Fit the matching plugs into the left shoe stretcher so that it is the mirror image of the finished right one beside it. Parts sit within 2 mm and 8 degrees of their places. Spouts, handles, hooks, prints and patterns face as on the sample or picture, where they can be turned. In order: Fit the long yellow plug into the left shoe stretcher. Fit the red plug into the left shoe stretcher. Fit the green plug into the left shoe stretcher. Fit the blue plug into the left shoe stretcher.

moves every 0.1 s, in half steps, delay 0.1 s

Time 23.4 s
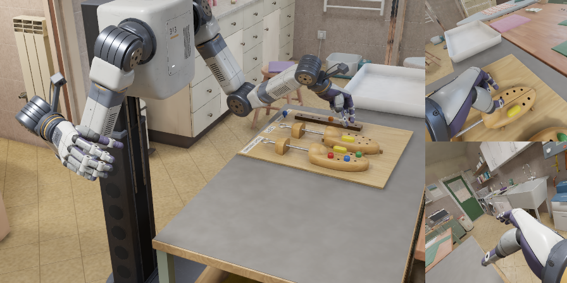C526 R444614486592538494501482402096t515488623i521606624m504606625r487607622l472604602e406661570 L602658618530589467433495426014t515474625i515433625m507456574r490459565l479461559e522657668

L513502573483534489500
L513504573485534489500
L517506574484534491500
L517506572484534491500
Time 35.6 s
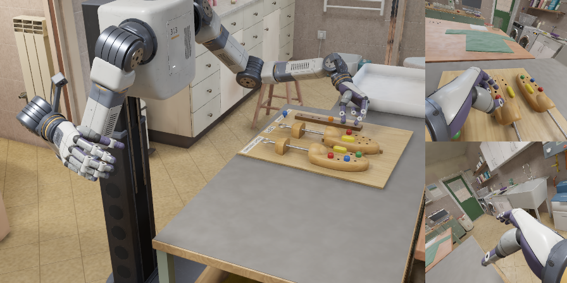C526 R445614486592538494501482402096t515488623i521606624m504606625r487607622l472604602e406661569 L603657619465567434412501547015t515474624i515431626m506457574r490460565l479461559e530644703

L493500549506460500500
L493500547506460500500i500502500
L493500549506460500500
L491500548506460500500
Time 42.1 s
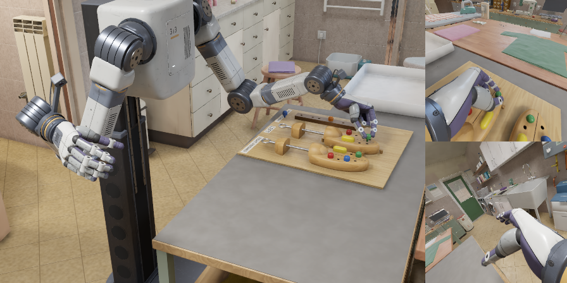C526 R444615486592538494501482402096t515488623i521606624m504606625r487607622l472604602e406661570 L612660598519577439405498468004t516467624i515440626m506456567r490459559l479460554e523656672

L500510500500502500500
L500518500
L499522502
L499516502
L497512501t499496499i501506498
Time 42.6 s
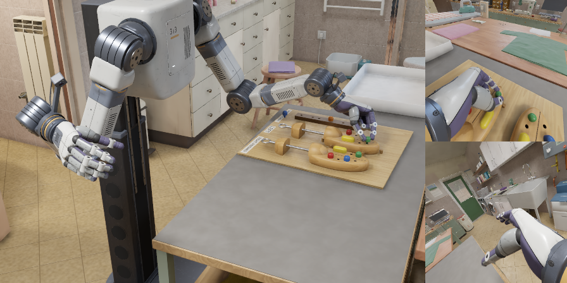C526 R444615486592538494501482402096t515488623i521606624m504606625r487607622l472604602e406661570 L612663598518577439405498469004t516467624i515440626m506456567r490459559l479460554e522656673

Lt499495499i501507498m500499499r499499499
Lt499493498i501508498m500499498l500499499
Lt499492497i501509497m500499498r500499498l500499498
Lt500490497m500500498r500499498
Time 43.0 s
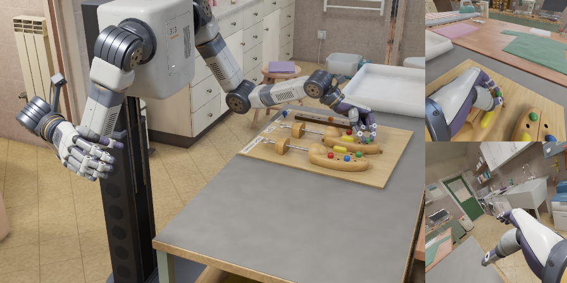C526 R444615486592538494501482402096t515488623i521606624m504606625r487607622l472604602e406661570 L612664598519577438405498469005t516468624i516440625m507456566r490458559l478459553e522657673

Lt500490497i502511496m500500498r500499498
Lt500492498i501508498
L500502500t500497499i500503499m500500501r500500501
L500498500t500501500i500499500
L500490500t500503500i500497500
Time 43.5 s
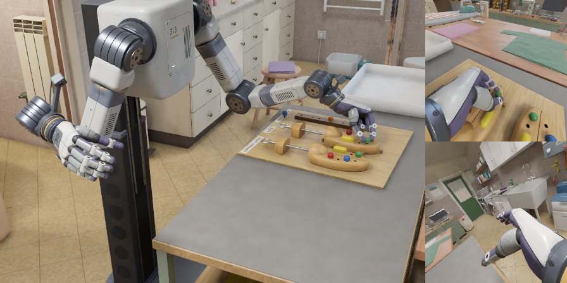C526 R444615486592538494501482402096t515488623i521606624m504606625r487607622l472604602e406661570 L612664598519577438405498469005t516467624i516440625m507455564r490457557l478459552e522657673

L500482500t500503500i500497500
L501478498
L501480498i500498500m500500502r500502503l500501501
Lr500502504l501502505
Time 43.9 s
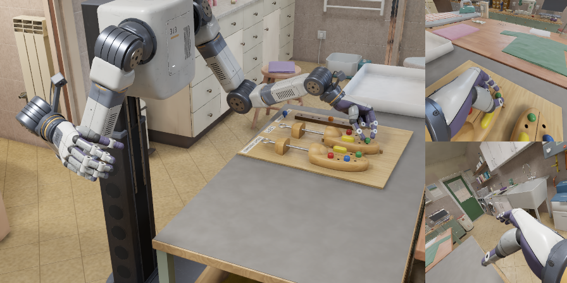C526 R444615486592538494501482402096t515488623i521606624m504606625r487607622l472604602e406661570 L612661598518577439405498469010t516471624i516437625m507455565r490457558l478459552e523656673

L501496498i499499500m500502505r500500504
Lt499501500m500501504r500500504l500500503
Lm500500502r500500502l500500502
Lt500496500i501505500m499499505r500501503l500500503
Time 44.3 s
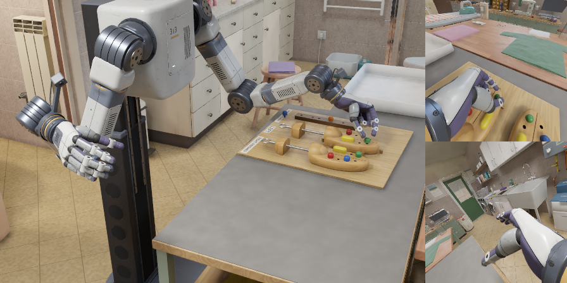C526 R444615486592538494501482402096t515488623i521606624m504606625r487607622l472604602e406661570 L612659598518577439405498469010t515471624i515435625m507457570r490459563l479461556e523656672

L500502500
Lt500496500i501505500m500500503
Lt499496500i500505500
Li500505500
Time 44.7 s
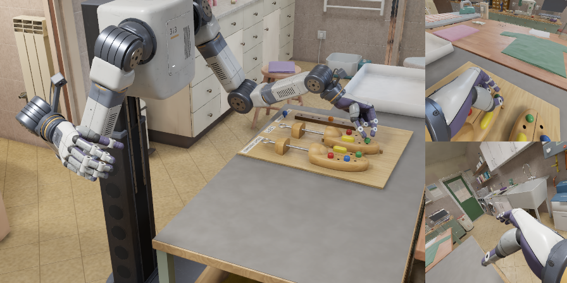C526 R444615486592538494501482402096t515488623i521606624m504606625r487607622l472604602e406661570 L612660598518577439405498469004t515467624i516440625m506456574r490460566l478461559e523656672

Lt500496500i500505500
Lt500496500i500505500
Lt500496500i500505500
Lt500496500
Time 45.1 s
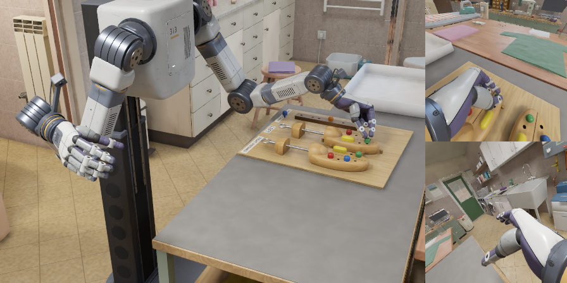C526 R444615486592538494501482402096t515488623i521606624m504606625r487607622l472604602e406661570 L612660598518577439405498469000t515463624i516446626m506456574r490460566l478461559e523656672

Lt500496500i500502499
Lt500498500i500502500
Lt501495498i501505498m500500499r500500499l501500499
L500502500t501493498m500500498r500500498
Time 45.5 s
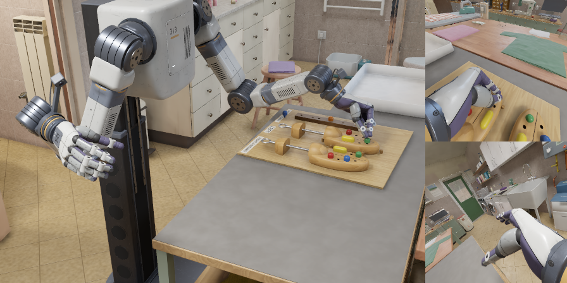C526 R444615486592538494501482402096t515488623i521606624m504606625r487607622l472604602e406661570 L612660598518577439405498469000t515461625i517449625m506456574r490460566l478461559e523656672

L499512502m500500497r500500497l500500497
L499522502i501505499m500500497r500500497
L499530502m500500497l500500498e492506510
L499536502t500492497i502511496r500499499e491506511
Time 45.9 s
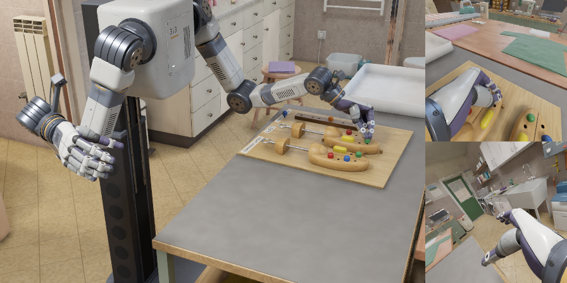C526 R444615486592538494501482402096t515488623i521606624m504606625r487607622l472604602e406661570 L612661598519577438405498469000t516459624i517448626m506456571r490460563l479460557e522656672

L498542504t500490497i502512496
L498552504t499489496i501513495
L498560504t498488496i501514494
L498566504t498487496i501515494
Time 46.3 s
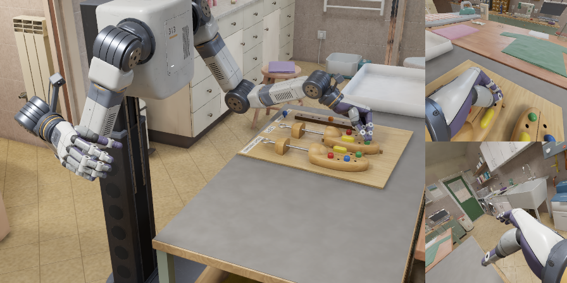C526 R443614486592538494501482402096t515488623i521606624m504606625r487607622l472604602e406661570 L612663598520575437405500469000t518459624i518449626m506456569r490459562l479460556e521657674

L496568505t498486495i502516493r500500499
Lt499485494i503518492m500500499l500499499
hold
Lt496483493i500520491
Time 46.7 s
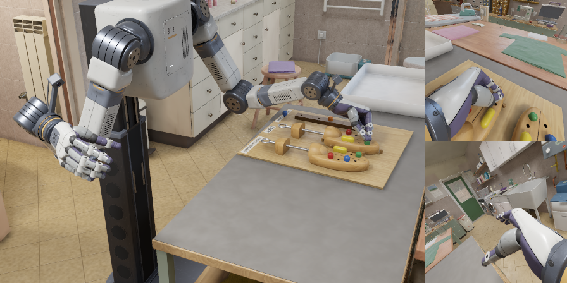C526 R443615486593537494501482402096t515488623i521606624m504606625r487607622l472604602e406661570 L611664598521574436405501469000t521459624i520449626m506456569r490459561l479460555e520657675

L499562502t497483493r500500499
L500546500t497490496i501513495m500500501r500500501l501501501
L501524498t496504499i498498499m500500504r500500502l500500502
L499490502t495513500i496486500m500500506r500502503l500500503
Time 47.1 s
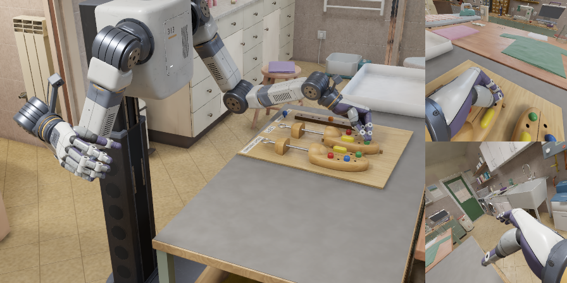C526 R443615486593537494501482402096t515488623i521606624m504606625r487607622l472604602e406661570 L611663598521574436405501469000t520459624i519449626m506456568r490459561l479460555e521657674

L491460511502500505500t495514500i496482500r500501503
L469456543t497512501i497483500l500500502e488500538
L442474576496500498500t499504500i498494499r500500502e458510574
L431498593494500498500i499500500r500500502l500501501e433516593
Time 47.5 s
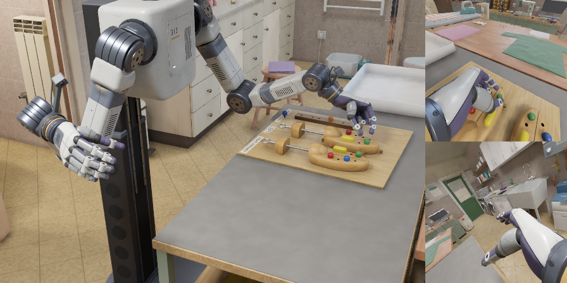C526 R445615486592538494501482402096t515488623i521606624m504606625r487607622l472604602e405661569 L609658602519576438405498469013t515473624i515433625m507456574r490460564l478460558e521657676

L431504597494500498500i500502500e422512598
L433504593494500498500e420502599
L432504591494500498500
L430504594494500498500i500501500
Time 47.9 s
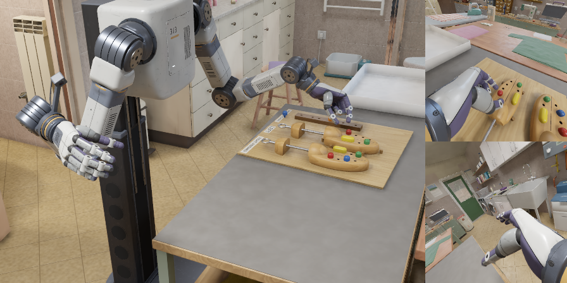C526 R445614486592538494501482402096t515488623i521606624m504606625r487607622l472604602e406661570 L595658621520573435405498469014t515473624i515432625m507456574r490460566l478461559e507659696

L430504594494500498500
L432504595494500498500
L433504593494500498500
L433504593494500498500
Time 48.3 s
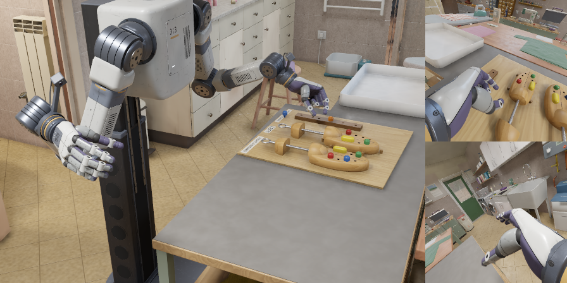C526 R444614486592538494501482402096t515488623i521606624m504606625r487607622l472604602e406661570 L581658640522570432405499468014t515473624i515433625m507456574r490460566l478461559e487654715

L431506593494502498500
L431506593494500498500e388410570
L434506591496500498500e394398562
L438506587496500498500
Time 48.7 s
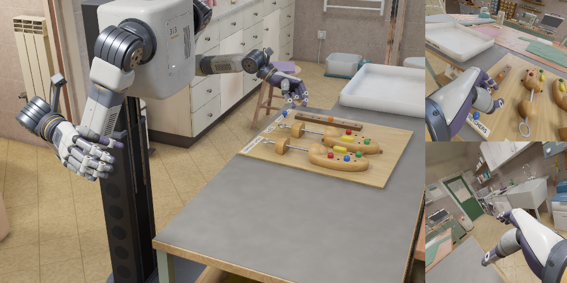C526 R444615486592538494501482402096t515488623i521606624m504606625r487607622l472604602e406661570 L567658660523567429405500469014t515473624i515433625m507456574r490460566l478461559e463640730

L445506575496500498500
L460514548496500498500
L478520521
L494520504
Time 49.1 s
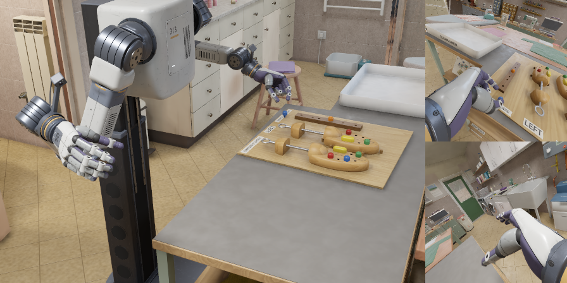C526 R444614486592538494501482402096t515488623i521606624m504606625r487607622l472604602e406661570 L556660674524565428405500469014t515473624i515433625m507456574r490460566l478461559e448620739

L500514496
L502508494
hold
L500500500
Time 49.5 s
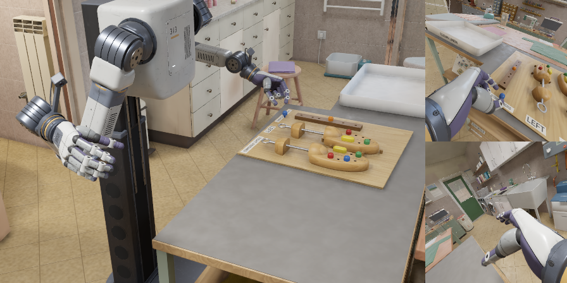C526 R444615486592538494501482402096t515488623i521606624m504606625r487607622l472604602e406661570 L555663674524565427405500469014t515473624i515433625m507456574r490460566l478461559e447621738

hold
hold
hold
L508512492
L516524483
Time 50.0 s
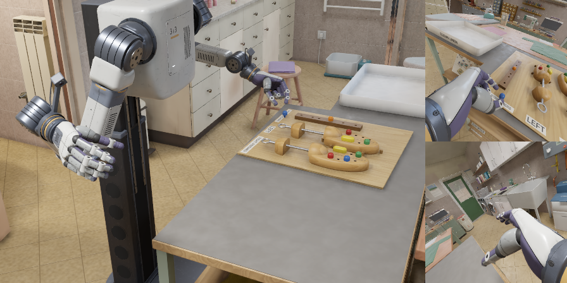C526 R444615486592538494501482402096t515488623i521606624m504606625r487607622l472604602e406661570 L556663674524565427405500469014t515473624i515433625m507456574r490460566l478461559e447621738

L516530476
L514528478
L507522483
L504514491
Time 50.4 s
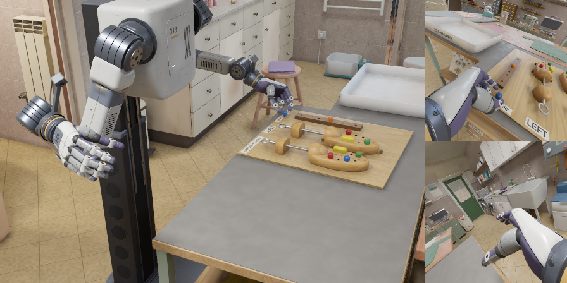C526 R445615486592538494501482402096t515488623i521606624m504606625r487607622l472604602e406661570 L559668670524565427405500469014t515473624i515433625m507456574r490460566l478461559e450628734

hold
L500502500
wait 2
Lt500496500i500504500
hold
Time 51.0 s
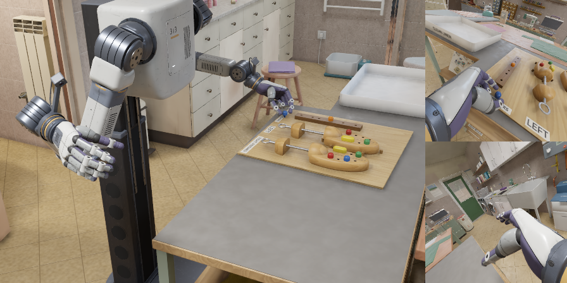C526 R444615486592538494501482402096t515488623i521606624m504606625r487607622l472604602e406661570 L559670669524565427405500469014t515473624i515433625m507456574r490460566l478461559e450630733

Li500505500
Lt500497500i500505500
Lt500497500i500505500
Lt500497500i500505500
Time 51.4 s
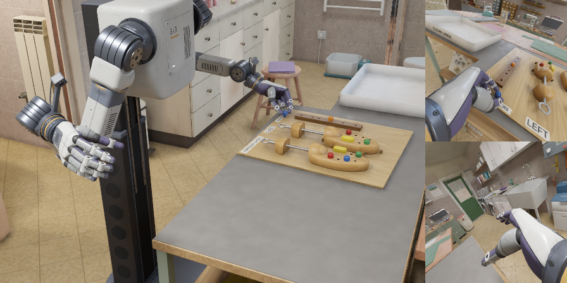C526 R444615486592538494501482402096t515488623i521606624m504606625r487607622l472604602e406661570 L559670669524565427405500469007t515469624i515438625m507456574r490460566l478461559e450630733

Li500503499r500499499
Lt501494498i501507497m500500498r500499498l501500499
Lt501489497i502510496m500500497r500500497l501500497
Lm500500497r500500497
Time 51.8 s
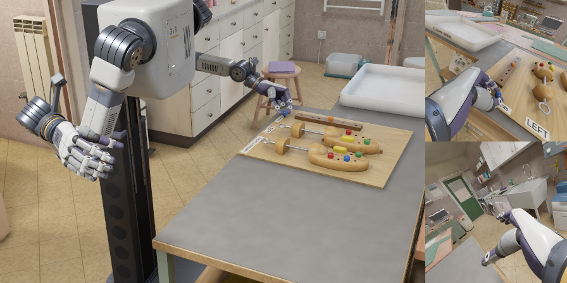C526 R444615486592538494501482402096t515488623i521606624m504606625r487607622l472604602e406661570 L559670669524565427405500469005t515469624i516441625m507456574r490460565l479461559e450630733

Lt501488497i501510497m500500497r500500497l501500497
Lt501491497i501508497m500500497r500500497
Lt501495499i501505499m500500497r500500497l500500498
Lt501496499i501504499m500500497l500499498
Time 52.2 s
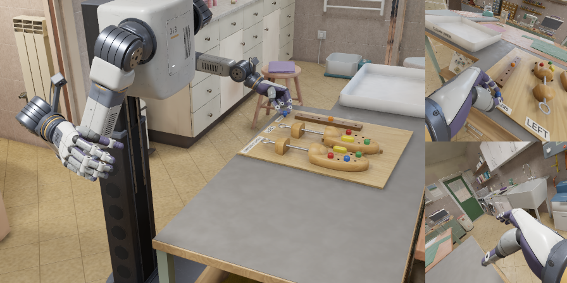C526 R444615486592538494501482402096t515488623i521606624m504606625r487607622l472604602e406661570 L559670669524565427405500469004t515468624i516441625m507456570r491460561l479461555e450630733

Lm500500497r499499498
L500496500l500499499
L501480498r499499500
L505462493
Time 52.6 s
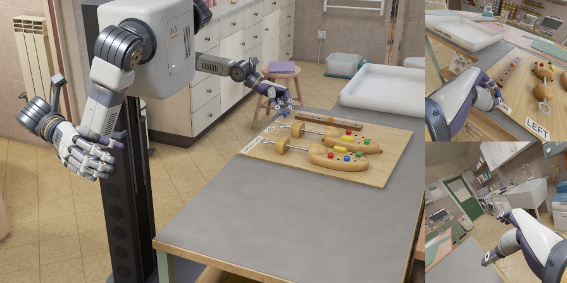C526 R444615486592538494501482402096t515488623i521606624m504606625r487607622l472604602e406661570 L559669669524565427405500469005t515468624i516441625m507456566r490459559l479460553e450630733

L522450474
L542448452
L563464433e587576467
L574484421e605582455
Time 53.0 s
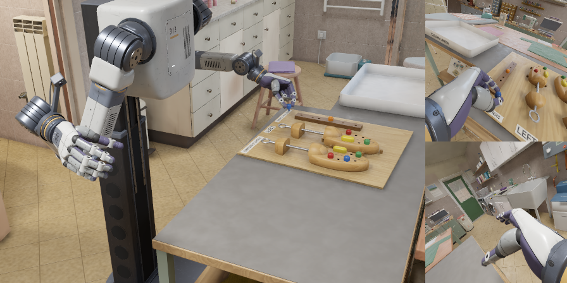C526 R444615486592538494501482402096t515488623i521606624m504606625r487607622l472604602e406661570 L563660664524565427405500469005t515468624i516441625m507456566r490459559l479459553e455635731

L579494414e613580441
L577494413t501494498i500505498r500499500e611568432
L576494412t501493498i500507498r500499499e606556427
L578492411t501492498i501508498m500500499r500499498l500499499
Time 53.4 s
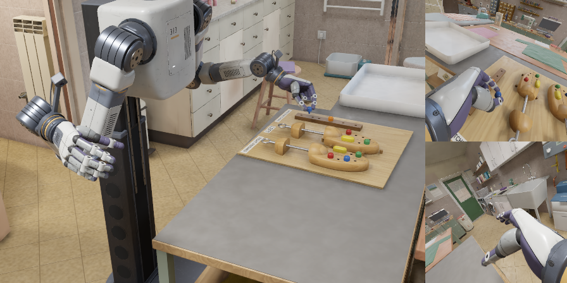C526 R445615486592538494501482402096t515488623i521606624m504606625r487607622l472604602e406661569 L578658647524565427405500469005t515468624i516441625m507456566r490459559l479459553e477651720

L577492413501500498500t501491497i501509497m500499498
L577494413t502489497i502510497m500499498r500499498l500499498
L577494415m500499498
L576494417
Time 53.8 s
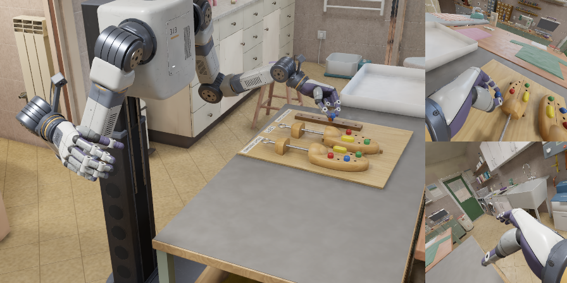C526 R445615486592538494501482402096t515488623i521606624m504606625r487607622l472604602e406661570 L594657629524565428405500469005t515468624i516441625m507455564r490458557l478458552e498659703

L572496422r500499499
L561502432
L542512452e536494456
L522522474503498499500
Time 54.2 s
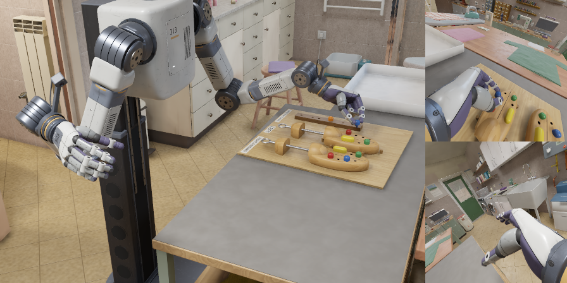C526 R445615486592538494501482402096t515488623i521606624m504606625r487607622l472604602e406661570 L609656613524565428405500469005t515467624i516441625m507455563r490457556l478458551e513660686

L508522490
L503516499t501493498i500507498
Lt501496499i500504499m500501501r500501501l501501501
Lm500501502r500501502l501501502
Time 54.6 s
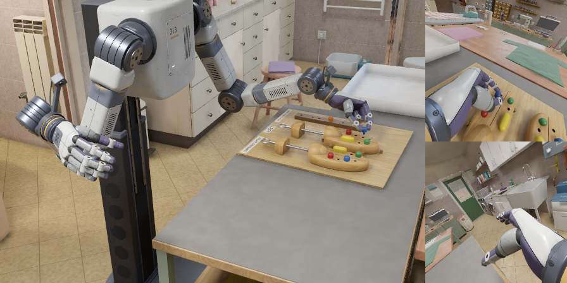C526 R444615486592538494501482402096t515488623i521606624m504606625r487607622l472604602e406661570 L612660609524565428405501469005t515467624i516441626m507455563r490457556l478458551e514659683

L500500500m500501502r500501502
Lm500500502
hold
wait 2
L499510502
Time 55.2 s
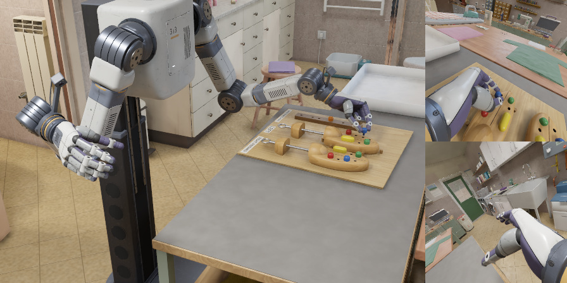C526 R444615486592538494501482402096t515488623i521606624m504606625r487607622l472604602e406661570 L612660609525565428405501468005t516468624i516440626m507456566r490458558l479459553e514659683

L497518503
L497522503
L499518502
Lt499495499i500506498r500500501l500500501
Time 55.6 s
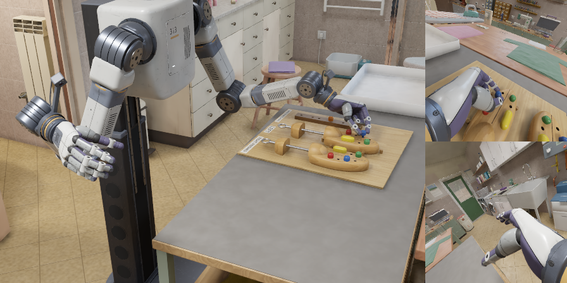C526 R444615486592538494501482402096t515488623i521606624m504606625r487607622l472604602e406661570 L612663609525565428405501469005t516468624i516440626m507456566r490458558l479459553e513660683

L500508500t499494499i501507498
Lt499493498i501508497m500500499r500500499l500500499
Lt499491497i501508497m500500498
Lt499490497i501509497r500499498l500499498
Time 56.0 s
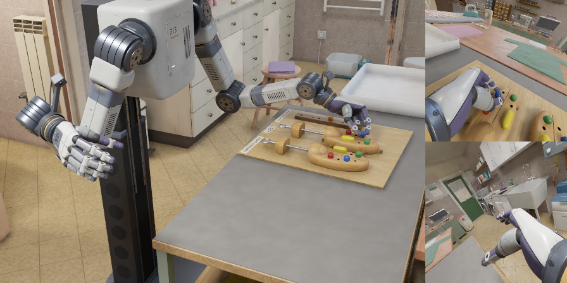C526 R444615486592538494501482402096t515488623i521606624m504606625r487607622l472604602e406661570 L612664609525565428405502469005t516468624i516441625m507455565r490458558l478459553e512660683

Lt500489497i502510497m500500498r500499498
Lt499492498i501508498
L500502500t500497499i500503499m500500501r500501500l500501500
L500498500t500501500i500499500m500500501r500501501l500501501
